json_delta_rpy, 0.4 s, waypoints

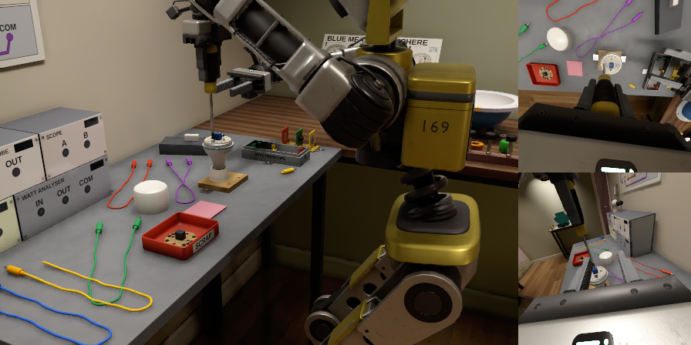R 447 -191 211, 30 95 -9, 95 -30 2, 46. L 432 -69 274, 0 -1 -100, -28 -96 0, 31. Base. Camera -81 1010 496, 32 -87 -36, -94 -34 -1

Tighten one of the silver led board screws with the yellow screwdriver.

{"right": {"position": {"x": 0.3, "y": -0.5, "z": -0.1}, "rotation": {"roll": -0.6, "pitch": -0.1, "yaw": 0.2}}, "left": {"position": {"x": 0.0, "y": 0.0, "z": -2.0}, "rotation": {"roll": 0.3, "pitch": -0.1, "yaw": 40.2}, "grip": 0.00}, "base": {"forward": 0.0, "left": 0.1, "turn_left": 0.0}}
